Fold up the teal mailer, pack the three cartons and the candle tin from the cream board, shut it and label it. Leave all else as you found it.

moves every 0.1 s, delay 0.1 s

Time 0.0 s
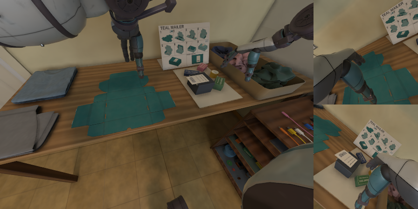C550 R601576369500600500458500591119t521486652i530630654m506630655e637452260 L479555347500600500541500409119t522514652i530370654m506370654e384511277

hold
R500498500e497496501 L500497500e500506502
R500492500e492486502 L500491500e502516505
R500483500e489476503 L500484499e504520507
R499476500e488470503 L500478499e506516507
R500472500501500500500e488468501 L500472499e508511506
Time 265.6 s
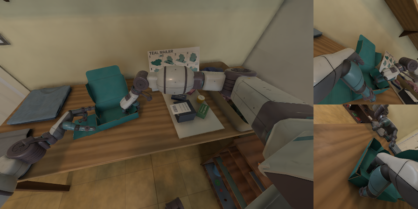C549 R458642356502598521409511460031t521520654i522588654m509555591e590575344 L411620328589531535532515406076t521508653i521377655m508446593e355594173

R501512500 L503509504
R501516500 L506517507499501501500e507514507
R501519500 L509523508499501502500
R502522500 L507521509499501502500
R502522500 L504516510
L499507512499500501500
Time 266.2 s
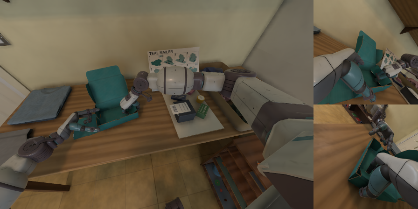C549 R457643356501598521409509460032t521519654i522587653m509555591e590576345 L414628331588533533530515406076t521508653i521377655m508446593e357600177

L496503512
L495503512499500500500
L497505509497500499500
L498506506495500498500
L499507504493500497500t499497500
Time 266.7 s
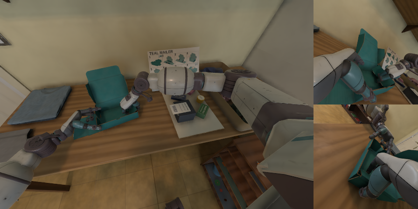C549 R457643357500598521408509461032t521518654i523587653m509555591e590576344 L414630335589533532530512405078t522510653i521377655m508446593e357600183

L500508504492500497500t499496500
L500509504491500496500
L499509503491499496500t499496501
L499511503490499496500
L499513503489500495500
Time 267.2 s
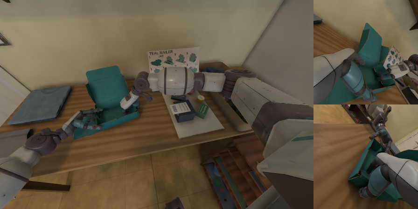C549 R457643357500598521408508461032t521519654i523587653m509555591e590576345 L414632336590532528531498405075t521508653i524379656m508446593e353594186

L499513504491500496500t500496501i496496498e494489509
L498512504494500497500t501497501i496493498e496493506
Li493489496m500500501
Li492487496
Li491486495
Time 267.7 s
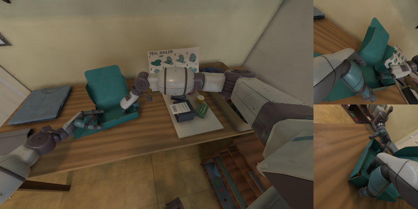C549 R457643357500598521408508461032t521519654i522587653m509555591e590577345 L415633335591532527530492405071t521507653i526385657m509446593e351591188

L497510506496499497500i492484495
L498511507496496497500i491486495
L499511508496493497500
L500512509496492496500t501497501i490485494
L499512509495491496500t501497501i489485493
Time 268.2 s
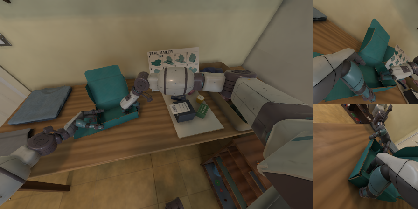C549 R457643357500598521408508461032t521519654i522587653m509555591e590577345 L416633337589532532536493407074t521508653i525380656m509446593e350590188

L498513509495491496500t501497501
L496512508496493496500i488485493
Li487485492m499499500
Lt499498500i490489495
Lt499496501i495498499m500500499
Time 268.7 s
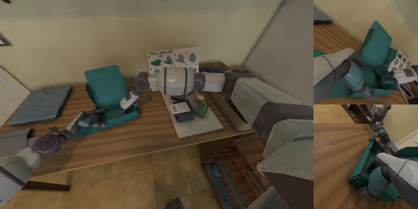C549 R457643357500598521408508461031t521519654i522588653m509555591e590577345 L417633338586533539543493410074t523507654i525380656m509446592e348585190

Lt499492502i496504501m500500496
L493512505496498495500t499491502i496504501
Li495501499m500500496
Lt498490501i496499499m500500496
Lm500500496
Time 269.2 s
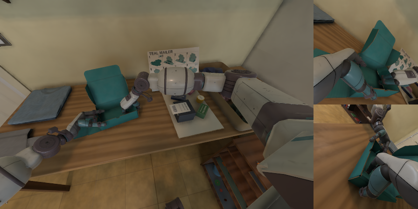C549 R457643357500598521408508461031t521519654i522588653m509555591e590576345 L416633338586532540545491411065t525505654i526393658m509446587e348584190

Lt496491501m500500496
R502513500 L497509503497501497500t496493501i496492498m500500496
R502502500m500500501 L496509502498503497500t496496501i496489498m500500496
R503495501498499497500t501509499i500500501m500499500 L495509502498505497500t496498500i496487497m500500496
R503490502497499501500t501512498i501493499m500500496 L496509500498505497500t496499500i496486497m500499498
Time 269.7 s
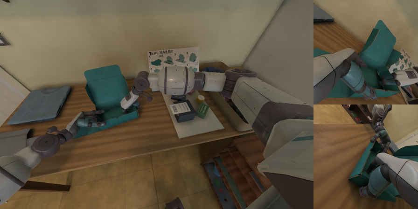C549 R458642356502598520409510460029t521523653i522592654m509555592e591575344 L416633338587532538542491410064t525504654i526393659m509445581e349586188

R504486504497498504500t500501500i500500501m500500502 L497509500498504497500t497499500m500499500
R505487504496498506500t499500500i500501500 Lm500500501
R505489504495498509500t500504500i500497500m500499502e516498495 L500509501t498499500m500500502
R504491503494498511500t500499500i500499500 Lm500501502
R503493503494498513500t500499500m499500500 Lm500500502
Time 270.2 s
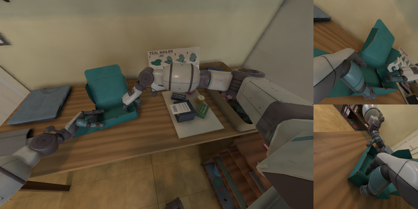C549 R460635356489598513410496457023t522528653i522589654m509554592e598574342 L415633337588532535539491408066t523505654i526390658m509445582e350588187

R503494503493498513500t500499500i500501500m500500501 Lm500500502
R502499503495498510500t500501500i500499500 Lt499499500i496491497
R501504503t501508499i501492499m500500499 Lm500500502
R499509501499500501500t500501500i500498500m500501500 Lt499500500m500500503
R499509501t500504499i500496499m500500499 Li496490497
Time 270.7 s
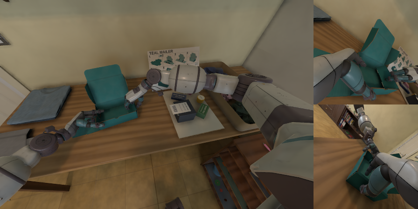C549 R461634357476597507412481456019t522531653i523585654m509554592e603578338 L416633337588532535539491408067t523505654i526389658m509446583e350588187

R498510501501501497500t500509499i501492499m500500497 Lt499500500m500499503
R498512501503501494500t501513497i502487497m500499496 Lm500499503
R498512501504501491500t501511498m500500496
R499512501504502489500t501511498i501491498m500500496 Li495492498
Rt501512498i501493499m500500496
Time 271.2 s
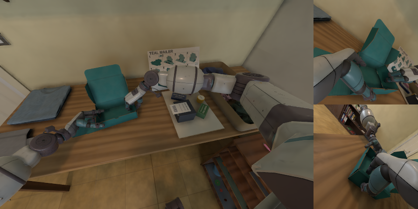C549 R461637357486598512410492457010t522536652i524577652m509555587e599577341 L416633337588532535539491408069t523506653i526387658m509446586e350589187

R502509502t501513497i501493499
R505507503499500501500t502515496i501493498m500499498
R506506504499499502500t502515496i501491498
R507505505498499503500t502515496i501490497m500498499e509499496
R507504505498500503500t502514496i501489497m500499500
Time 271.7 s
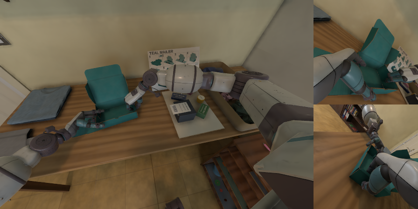C549 R462637358487598513410494457002t522542651i524573652m509556583e600576341 L416633337588532534539491408069t522506653i526387658m509446586e350589187

R506504505t502514496i502489497m500499500
R504504503t502513496i502488496m500499500
Rt502513496i503485495m500499499
R502503502t502514496i503483494
Rt502515495i503482493
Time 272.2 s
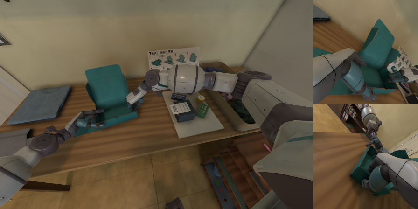C549 R464637358485598512410492457000t522548650i525572653m509556582e602576340 L416633337588532534539491408069t522506653i526386658m509446587e351589187

R502503502t502516494i503480492m500500499
R502502502499500500500t502517494i503478492
Rt503517494i504477491m500500499
Rt503518493i504476490m500500499 Lm499500501
Rt504519492i505475489m500500499
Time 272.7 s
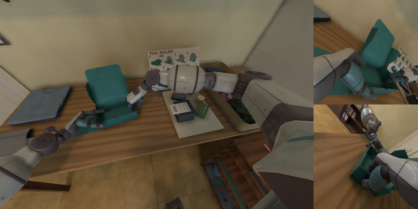C549 R464637358485598511410491457000t522549651i525572654m509555580e602576340 L416633337588532535539492408069t522506653i526386658m509446587e351589187

hold
Lt499501500i497492498m500500505
Rt497522491i491475488m500500499 Li498493498m500500506
L501501500499500499500m500500503
L500500500i499499500m500499503
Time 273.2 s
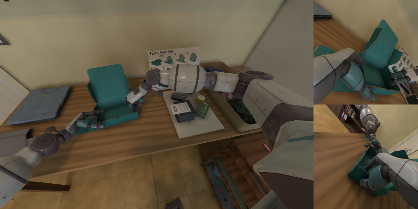C550 R464637358485598512410491458000t527547651i534570654m509556579e603575339 L416635337589530534539489409075t521507653i522377655m508446592e351590187

hold
R500502500499501501500t504522491i500476489 Lm500500501
R501503499499503502500
R503503498499504502500
R504504496499503502500t499523491i490476488
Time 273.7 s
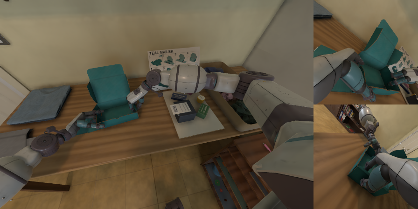C550 R464637358483598511408489461000t530546652i540569653m509555579e604576338 L416635337589530534539488409076t521508653i521377655m508446593e351589187

R504505496499503502500
R504504497499503502500t501523490i492475487
Rt505522491i499475488
R501503500i501477489
Rt510522491i504478490
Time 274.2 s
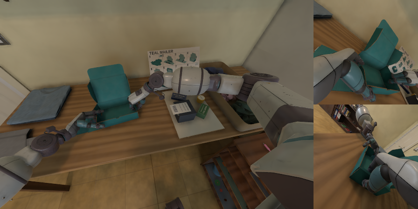C550 R466637357481598511407486465000t521548651i525570653m509555579e607576337 L416635337589530534539488409075t521507653i521377655m508446593e351589187

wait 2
R501507501499499503500
R502511501498498505500
R503513501
R501516501t502522492i503477490
R501519501500500499500
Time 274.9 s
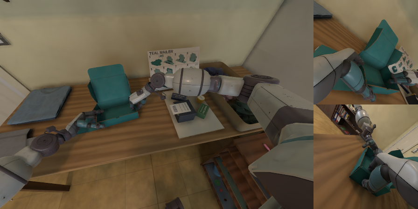C549 R465638358477597509409481464000t522548651i526571653m509556579e608578336 L415635337589530534539488409075t521507653i521377655m508446593e351590187

R501521501500500498500
R500522501500501497500
R500523501500501496500
R500524501501500496500
R500525501501500495500
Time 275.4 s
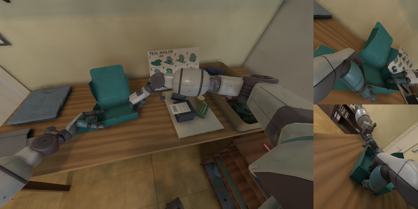C549 R465638358479597510408484465000t520548651i525571653m509557578e607578337 L415635337589530534539489409075t521507653i521377655m508446593e351590188

R500526501501500494500
R499527501501501493500
R500527501501501493500
R500527501501501493500
R500526501501500494500e491501504
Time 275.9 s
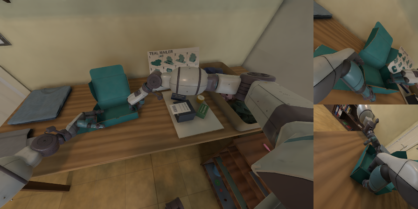C549 R465638358486598513406492466000t520548651i525571653m509556576e604576339 L415635337589530534539489409075t521507653i521377655m508446593e351590188

R500526501501500494500
hold
R501526502
hold
hold
L500494502
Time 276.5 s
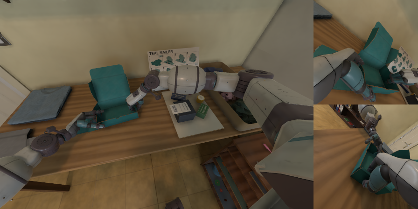C549 R465639358491598516406497466000t520547651i525570653m509556575e602574341 L415635337589530534539489409075t521507653i521377655m508446593e350590188

L499486500
L494478497
L488476493
L479471490
L475471489
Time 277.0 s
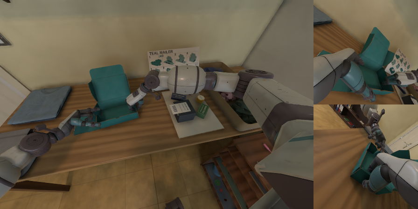C549 R465639358491598516406497466000t520547651i525570653m509556575e602574341 L413625334589531534539489409075t521507653i521377655m508446593e348583185

L481481494
L492494499
hold
hold
hold
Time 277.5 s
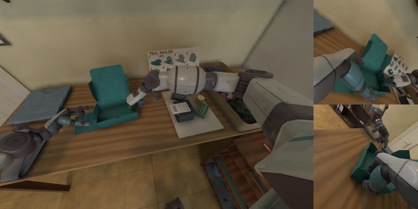C549 R465639358491598516406497466000t520547651i525570653m509556575e602574341 L407618331589531534539489409075t521507653i521377655m508446593e346577179

hold
L498504504
L498505505
L498505505
hold
hold
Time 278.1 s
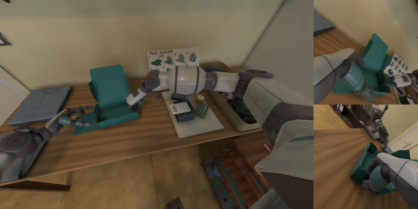C549 R465639358491598516406497466000t520547651i525570653m509556575e602574341 L407618332589530534539489409075t521507653i521377655m508446593e346578180

hold
L488507504494504504500e495487508
L477511504489509507500e492479515
L468513504486511509500
L471516503485511510500
L480519507484508511500
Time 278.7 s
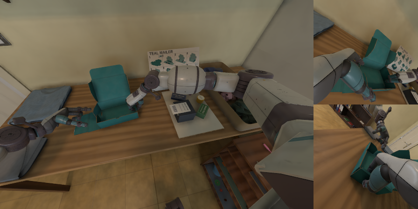C549 R465639358491598516406497466000t520547651i525570653m509556575e602574341 L399623331589542519530479407075t521507653i521377655m508446593e344572187

L493521512485505512500
L508518516489502509500
L520511517494501506500
L528506517497500503500
L531504517e501500520
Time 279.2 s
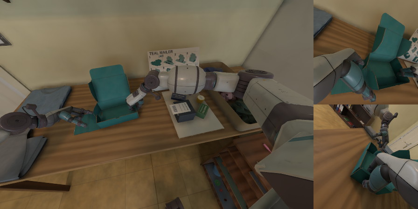C549 R465639358491598516406497466000t520547651i525570653m509556575e602574341 L401630335583556505528466410075t521507653i521377655m508446593e344570199

L530503515
L527502514
L522502513
L517503511
L508503506i501500500
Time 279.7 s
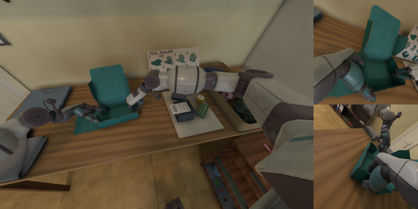C549 R465639358491598516406497466000t520547651i525570653m509556575e602574341 L413629341582557505528466410075t521507653i521377655m508446593e344571206

L496501500
L482499491
L471497483
L465493479500501500500e495489471
L466490480500503501500t500499500i499502500e495486473
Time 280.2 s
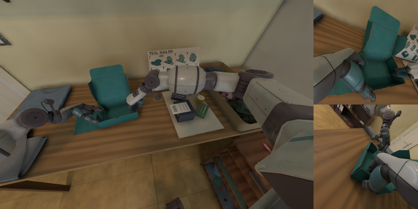C549 R465639358491598516406497466000t520547651i525570653m509556575e602574341 L410628337582557505529466410075t521507653i522377655m508446593e344570202

L474493487502507503500t500496500i499505500
L483498496504512505500i500504500
L489501501505516507500t500501500i500499500
L491502503505517508500t500493501i500507501m500500498
L491502503506517508500t500499500i500501500m500499500
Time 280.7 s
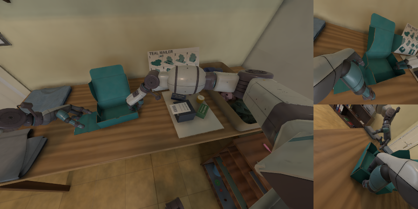C549 R465639358491598516406497466000t520547651i525570653m509556575e602574341 L399625330578563497517473405070t521504654i521381655m508446593e343567196

L491503503506518508500t500498500i500503500
L491502502506518508500t500488501i501511501m500500498
L491502502505517509500t501477501i502523501m500501496
L491502502505517509500t500504499i500495499m500500501e500497512
L492502503506517508500t500511498m500500502
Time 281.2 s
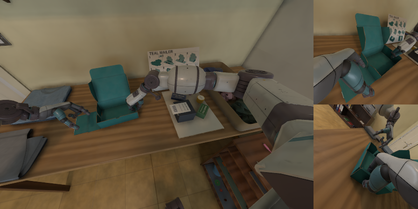C549 R465639358491598516406497466000t520547651i525570653m509556575e602574341 L394625329563576482489486402043t522487655i522400656m508446590e343569203

L493503503506517508500
L493504502506517508500i500495499
L493503503505517509500t500502500
L494504503505517509500
L494505504506517508500
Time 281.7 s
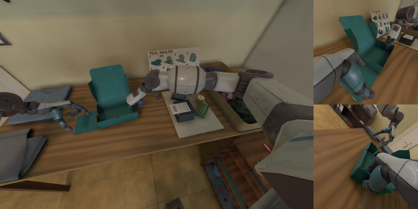C549 R465638358491598516406497466000t520547651i525570653m509556575e602574341 L390626329544586475462492408068t521502653i521382654m508446592e344569209

L495507503506518508500
L496508503505517508500e502498513
L497508504505517509500
L497509504506517509500
L498509505506517508500
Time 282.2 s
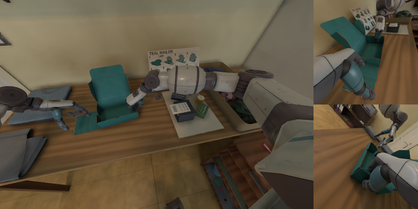C549 R465639358491598516406497466000t520547651i525570653m509556575e602574341 L387628329525593474440494421068t521502653i522382654m508446592e345569213

L498510505506517508500
L498510505506517509500
L499512504506517509500
L499512505505517508500
L499512505505517508500e502499510
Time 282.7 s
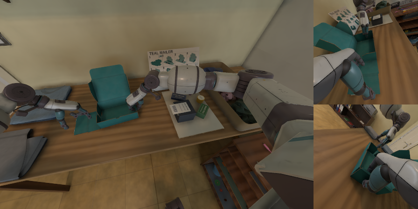C549 R465639358491598516406497466000t520547651i525570653m509556575e602574341 L386632330503598482420492441068t521502653i522382654m508446592e346570218

L498512505506517509500e501497507
L499513504505516508500
L499513504504514507500
L499516504503508504500
L499518503501504502500
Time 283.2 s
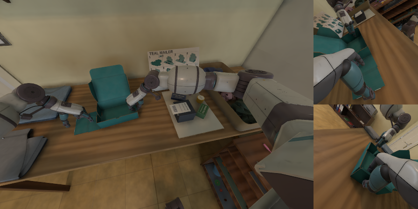C549 R465639358491598516406497466000t520547651i525570653m509556575e602574341 L385638331485599494407483466068t521502653i522382654m508446592e347571221

L498520502
Rt503518494i503483494m500500503 L499518503
Rt501506498i501494498m500500501 L498516502
Rt500499500i499500500 L498516502
Ri500501500
